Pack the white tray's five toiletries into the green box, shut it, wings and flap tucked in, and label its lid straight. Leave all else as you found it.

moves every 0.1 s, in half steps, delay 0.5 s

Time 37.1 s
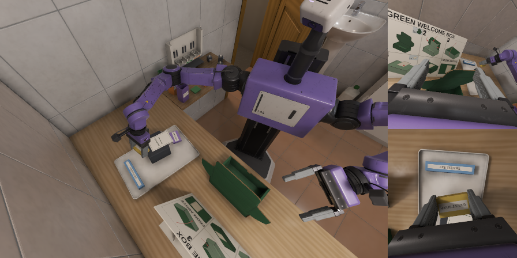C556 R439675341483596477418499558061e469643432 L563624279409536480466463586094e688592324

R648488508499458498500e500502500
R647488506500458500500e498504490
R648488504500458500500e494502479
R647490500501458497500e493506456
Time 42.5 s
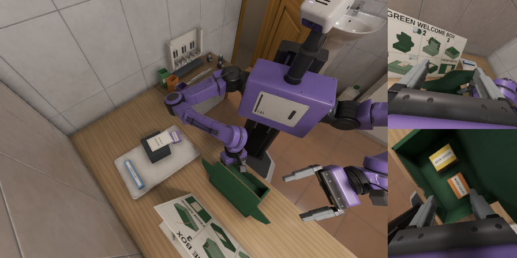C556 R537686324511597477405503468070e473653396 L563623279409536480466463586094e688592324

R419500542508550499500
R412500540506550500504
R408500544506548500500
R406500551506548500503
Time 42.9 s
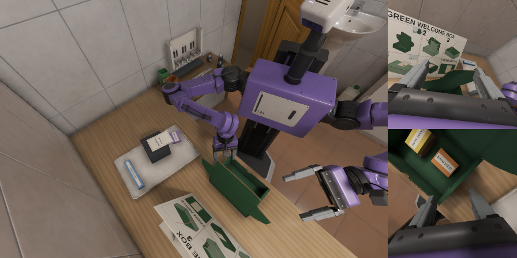C556 R528686339505597478400504495070e469651413 L563623279409536480466463586094e688592324

R406498557506548498500
R408498563504550501500
R412498568504550501500
R418500572506548500505
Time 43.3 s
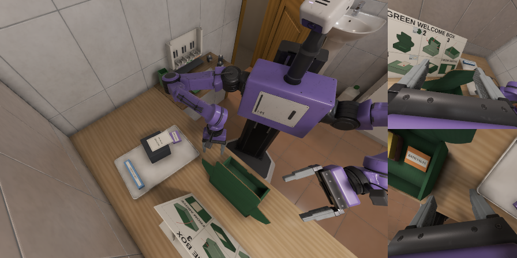C556 R515686346500598480403505524074e469648428 L563624278409536480466463586094e688592325

R422500571506548500500e543454584
R425500568506548500503
R417500560506548500500
R412500551506548500500
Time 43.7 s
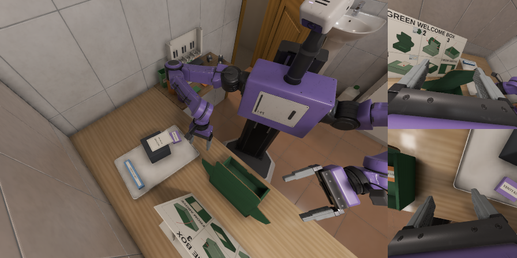C556 R499685356496599484413505550077e473641445 L563623279409536480466463586094e688592325

R412500545506546498500
R416500539504542499503
R431500532504536501500
R447500524503528501500
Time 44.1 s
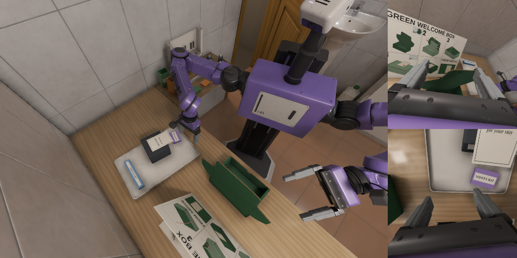C556 R486685367492599488430503572085e480634458 L563623279409536480466463586094e688592324

R469500513503516501500
hold
hold
hold
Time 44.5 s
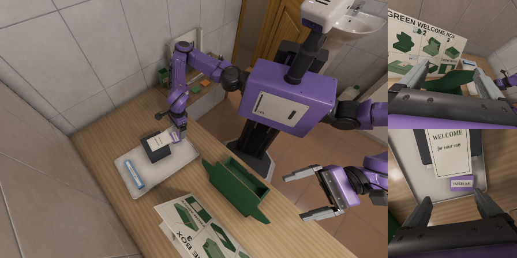C556 R471686375491599493451502587088e483632462 L563624279409536480466463586094e688592324

hold
R503522501
R506548500
R509578501e499498496
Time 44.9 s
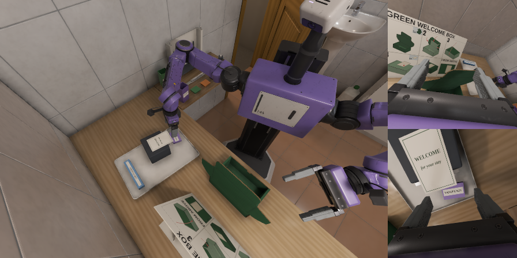C556 R466686377490599495460500592088e483632463 L563623279409536480466463586094e688592324

R511592500500502500500
R506588500
R499574496
R492554496
R492538496
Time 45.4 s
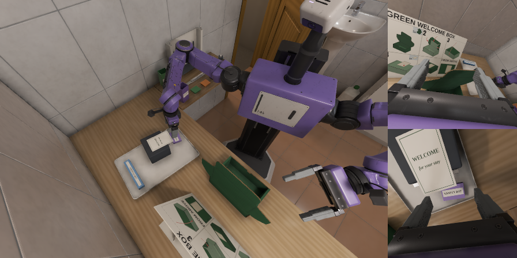C556 R467692377490599496460500592088e483632462 L563623279409536480466463586094e688592324

R495522498
hold
hold
hold
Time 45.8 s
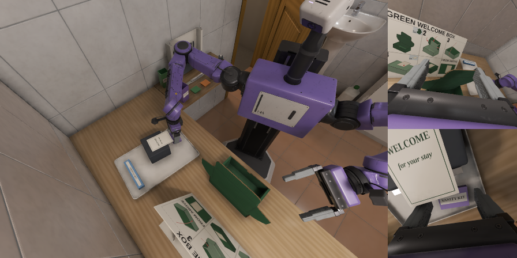C556 R467704377490599496461500592088e482633460 L563623279409536479466463586094e688592325

R500500500500500500473
hold
hold
hold
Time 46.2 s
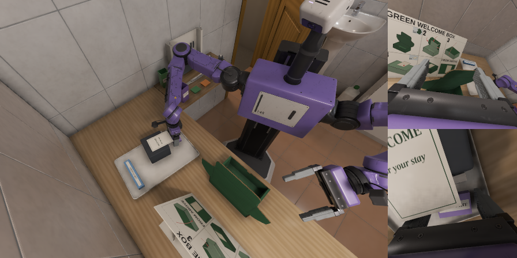C556 R466708376490599496461500592088e481634460 L563623279409536480466463586094e688592325

hold
hold
R503472501
R507444502
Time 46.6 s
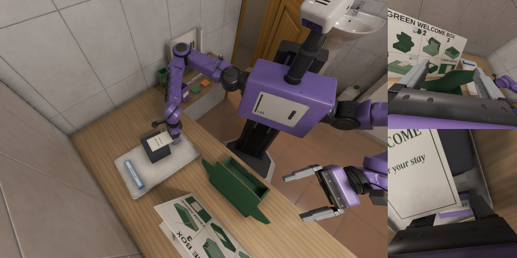C556 R466708376490599496461500592068e481634460 L563623279409536480466463586094e688592325

R514408503500498500500
R524390502500494500500e514482514
R544394493502482499500
R562414484502468499500
R576446475504458494500
R579472471507456489500
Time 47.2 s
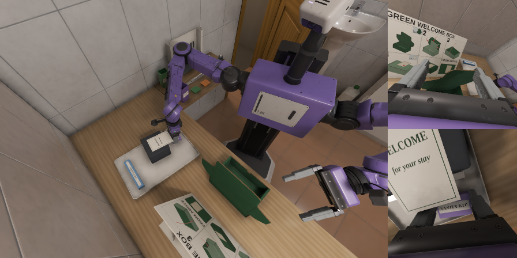C556 R467701376490599495461500592068e482633461 L562624279409536480466463586094e688592325

R579490471510456486500
R578498474511456483500
R578500474511456483500
R577500472512454485500
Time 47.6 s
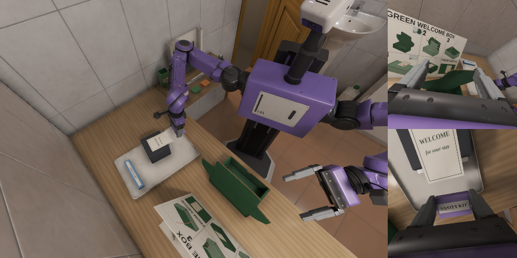C556 R476685375491599495448500585068e483632461 L563623279409536480466463586094e688592325

R578500469510454488500
R577500466509454490500
R573500461504454492500
R569500456501452496500
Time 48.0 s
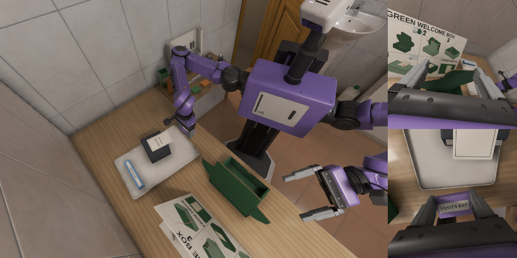C556 R489684370500600500428500569068e477636453 L563624279409536479466463586094e688592325

R565500451496452499500
R562502448490452502500
R556502443486454503500
R550502439482456504500
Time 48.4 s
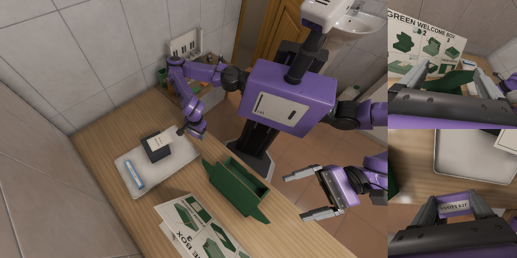C556 R501684365505600506412502548068e471643440 L563624279409536479466463586094e688592325

R545502437479458506500
R544502433477458506500
R543502431481458505500
R544502429488456502500
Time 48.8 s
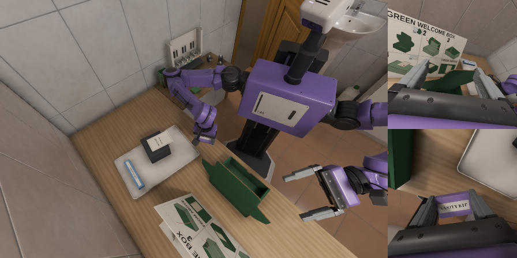C556 R512684356504600503402503522068e469648425 L563624278409536479466463586094e688592325

R546502428494454500500
R548502427497452499500
R548502427498452501500
R548502427498452501500
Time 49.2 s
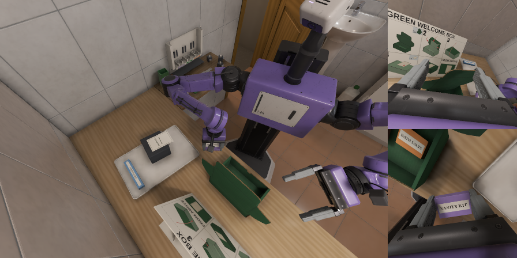C556 R519685345501600492400501497068e469650414 L563623279409536479466463586094e688592325

R548502427498452501500e528502420
R548502427499452498500
R545502430499454498500
R541502436499458498500
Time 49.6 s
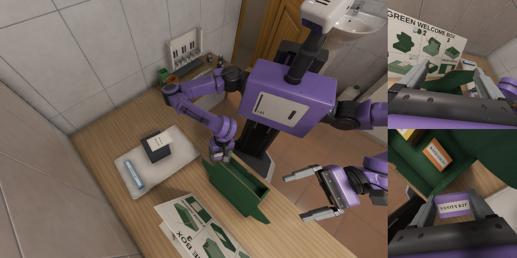C556 R527685333503600491404500471068e471651399 L563624278409536479466463586094e688592325

R535502449500464500500
R526502461500474500500
R515500477498484501500
R507500489
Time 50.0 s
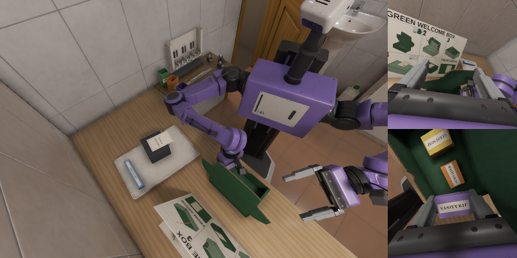C556 R535686321505600492416500446068e477650386 L563624279409536479466463586094e688592325

hold
hold
hold
hold
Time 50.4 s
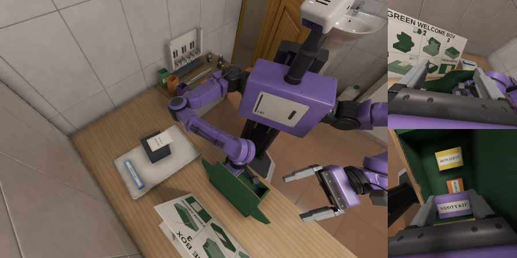C556 R540686314507600493427500432068e481649378 L563624278409536479466463586094e688592325

R497520499
R495540498
R492564496
R492572496
R493568498
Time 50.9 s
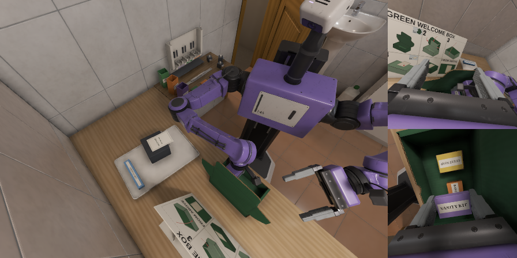C556 R540686313507599492428500431068e481649378 L563624279409536480466463586094e688592324

R496554499499502498500e502536510
R498538501
R501528502
R500516500500500500500
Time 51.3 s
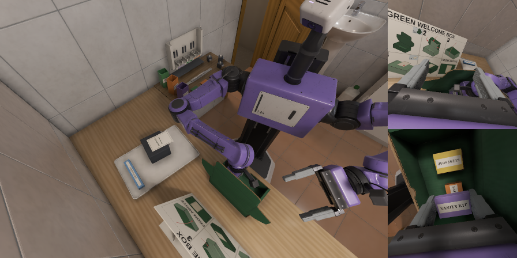C556 R539694313507599493427500431068e481653379 L563624279409536480466463586094e688592325

R500508500500500500510
hold
hold
hold
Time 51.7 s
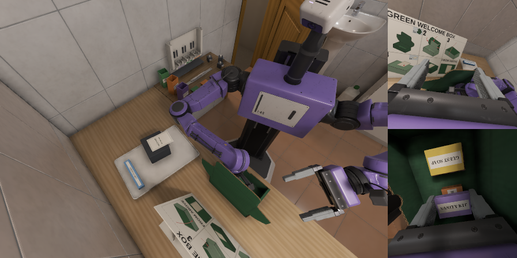C556 R539702313508599492427500432068e481658381 L563624279409536480466463586094e688592325

hold
hold
R495472504
R491444510
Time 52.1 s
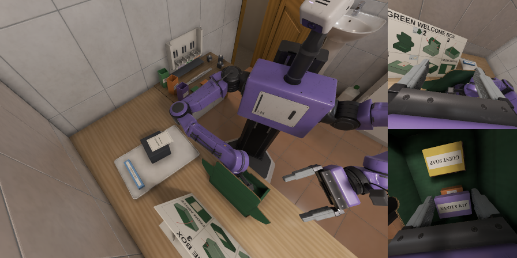C556 R539703313508599492427500432078e481658381 L563623279409536480466463586094e688592325

R486406516
R481388524
R470388545499500498500
R455404570497500497500
R440428594496502495500e454480602
R430448606494502496500
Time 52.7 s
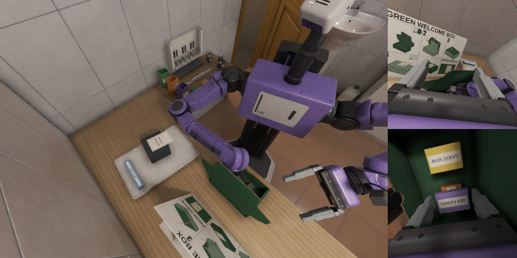C556 R537696314508599492427500432078e480654382 L563624278409536480466463586094e688592325

R415466605494504494500
R402480593494504494496
R384494568493504492500
R371506544493504492492
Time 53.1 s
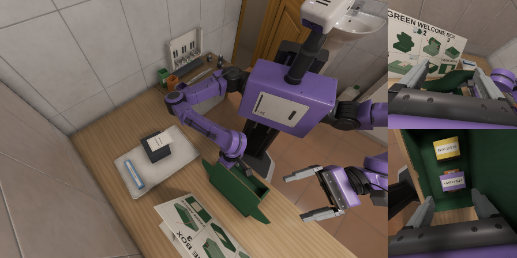C556 R531679323509599490427500432078e474646391 L563624278409536480466463586094e688592324

R362516518494504494500
R360524500494504494489
R361528487494504494500
R362530478492504495496
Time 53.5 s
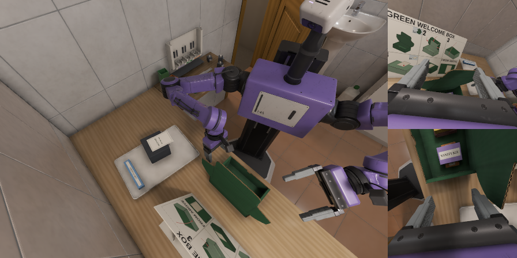C556 R516674339513598485425500434078e468645416 L563623279409536480466463586094e688592324

R363532475492504495500
R363534473492504496496
R362534471492504496500e498516477
R362534471492504496497e496522465
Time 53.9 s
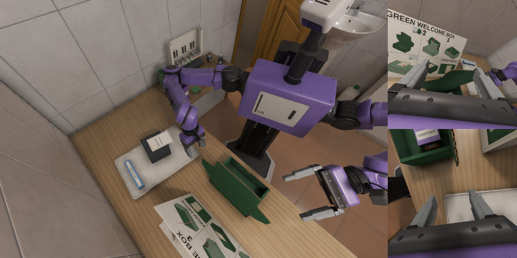C556 R493678340517597481424500435067e469644431 L563623279409536480466463586094e688592325

R362534471492504495500e496520459
R362534471492504495496e496518448
R362534471492504495500
R364532471492504496497
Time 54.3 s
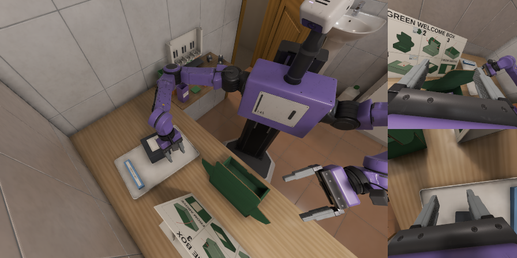C556 R470683336520595476423500437059e469645431 L563623279409536479466463586094e688592325

R371532472492504496500
R380530473493504498500
R401524479495502498500
R426518482496502499500
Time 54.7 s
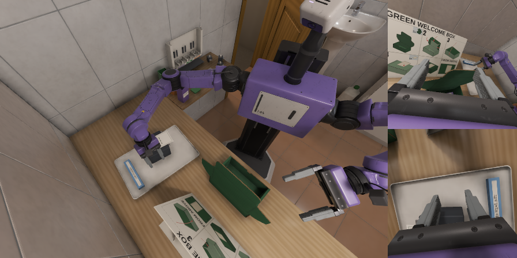C556 R447688331523593472422501438052e468648423 L563624279409536479466463586094e688592325

R457510488
hold
hold
hold
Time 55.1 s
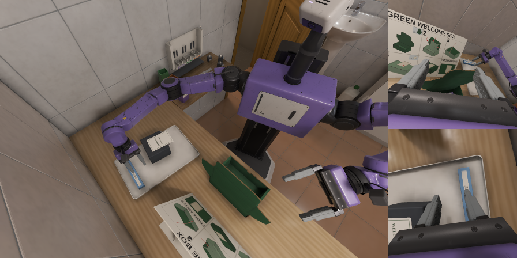C556 R427693327526591468421501439049e469648406 L562623279409536479466463586094e688592325

R497500499
hold
hold
hold
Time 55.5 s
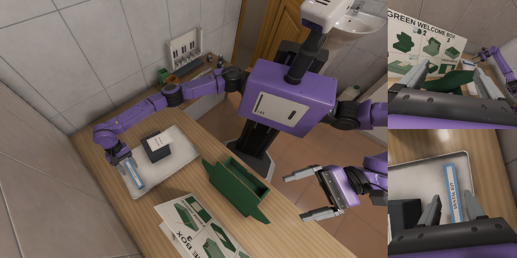C556 R421695326526591467420500440049e471647398 L563624279409536479466463586094e688592325

R507520495
R509540490497502499500
R512556487
R512558485
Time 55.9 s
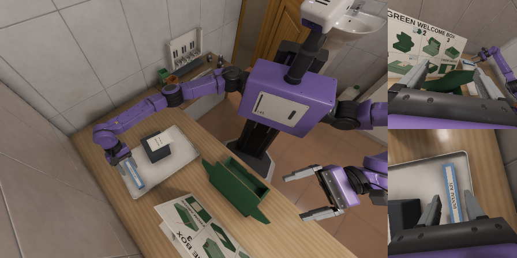C556 R421695325525591467420500440049e471647398 L563624278409536480466463586094e688592325

R510548486500500500500
R509536490
R506520494
hold
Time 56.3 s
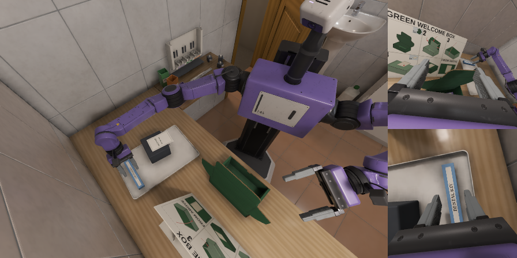C556 R422700324525591466420500440049e472649398 L563623279409536480466463586094e688592325

hold
hold
R500500500500500500472
hold
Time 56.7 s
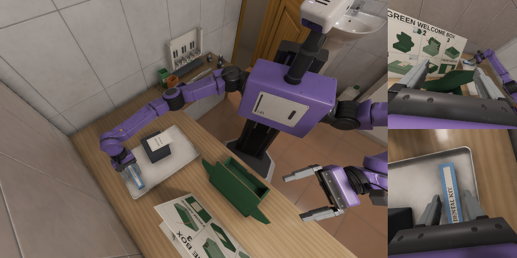C556 R424707322525591466420500440049e472652397 L563624278409536480466463586094e688592325

hold
hold
hold
R500500500500500500492
hold
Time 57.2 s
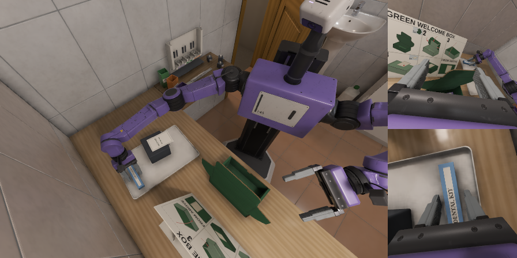C556 R424707322525591466420500440033e472652397 L563623279409536480466463586094e688592325

hold
R497474503
R496446508
R498408511
R510390516
R539392524500498500500
R574414533500496500500e481488600
R606444540e486504620
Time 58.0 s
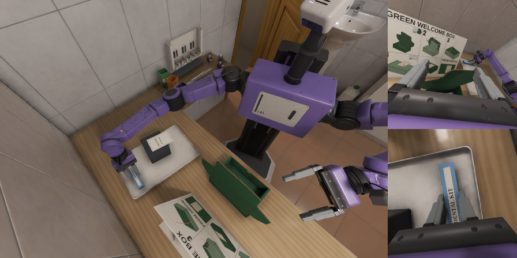C556 R424705322525591466420500440029e472651398 L562624278409536480466463586094e688592324

R626472544499494498500
R635488545501494497500
R639496543501492497500
R640500541
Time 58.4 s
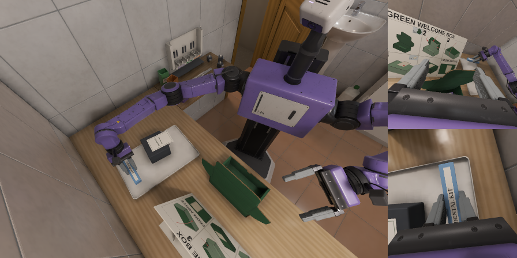C556 R426688325525591466420499440029e469646408 L563624278409536480466463586094e688592324

R640502541501494497500
R638502541501494497500
R638500541501494497500
R638500541501494497500
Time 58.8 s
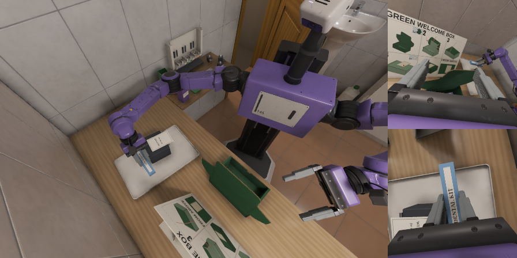C556 R446683332525591466422499438029e469646427 L563623279409536480466463586094e688592324

R638502539499494498500
R639502531499494498500
R640502517499494498500
R638502494
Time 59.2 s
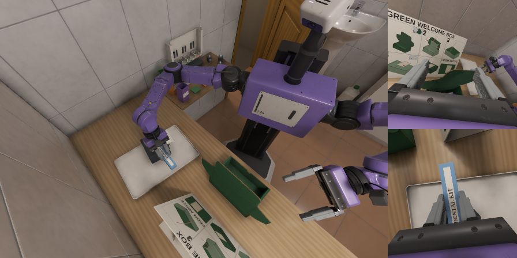C556 R468683339526591467423499436029e471643440 L563623279409536480466463586094e688592324

R636502470501496497500
R626502442e472546400
R614502422
R605504409
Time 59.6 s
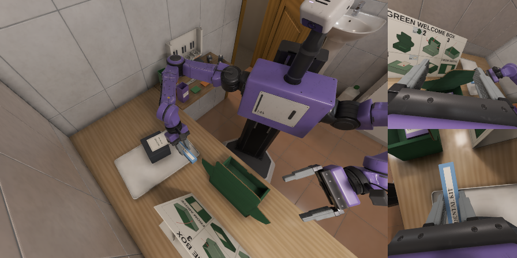C556 R491683345527591468425499433029e473640446 L563623279409536480466463586094e688592324

R601504402
R600502400
R600502400
R593502405
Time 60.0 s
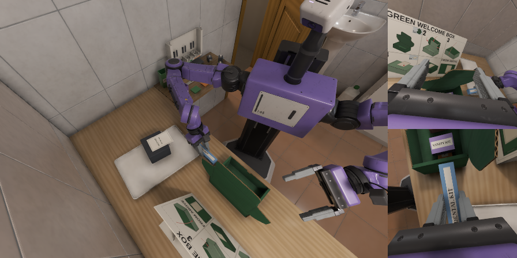C556 R513684340528591470427500432029e469646432 L563623279409536479466463586094e688592325

R588504413e539518378
R570504428
R554502444
R533500467
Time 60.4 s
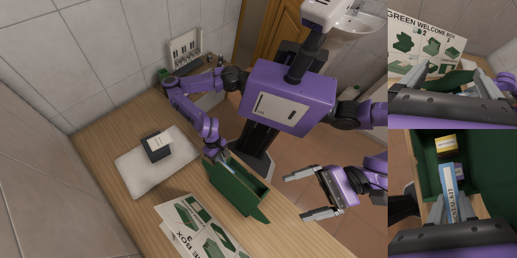C556 R530684324529591470427501432029e470653406 L563624279409536479466463586094e688592325

hold
hold
hold
hold
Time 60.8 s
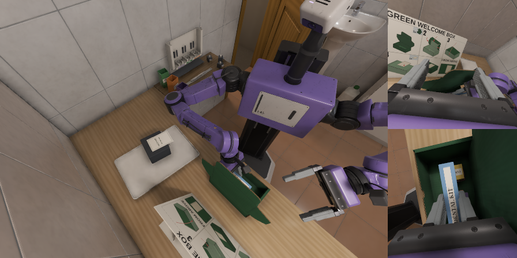C556 R545685309529591470427500432029e476655388 L563624278409536479466463586094e688592325

hold
R496522495500498500500
R493546492
R492562490
